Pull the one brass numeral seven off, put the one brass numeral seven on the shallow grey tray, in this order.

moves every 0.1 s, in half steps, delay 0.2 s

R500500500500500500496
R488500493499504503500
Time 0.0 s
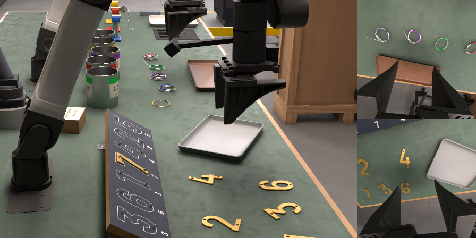C522 R523595494497600500482499598075 L497595640498600499482500598075

R468502480494510507480
R445504462491518513500
R424506447488526517482
R411508438487532519500
R404510437486532522493
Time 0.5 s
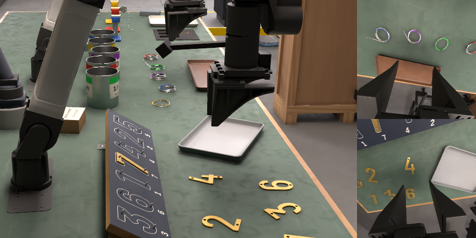C522 R516596489491600497490502599042 L497595640498600499482500598075

R407512440486530522500
R419514445489526519500
R433516456489522514500
R447514467493516512500
R465510481494510507500
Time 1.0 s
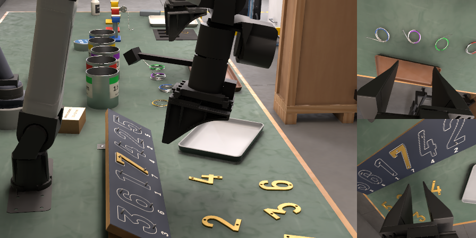C522 R496599476474596491512512598028 L497595639498600499482500598075

R481506489497506504500
hold
hold
R497502499
R486510502501498506500
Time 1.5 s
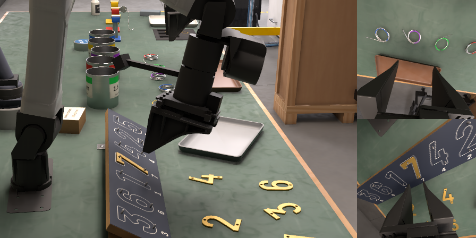C522 R490601473469594490517516597028 L497595639498600499482500598075

R473520504501496513500
R471528505502496514500
R476530505501496513500
R481528502
R485524501
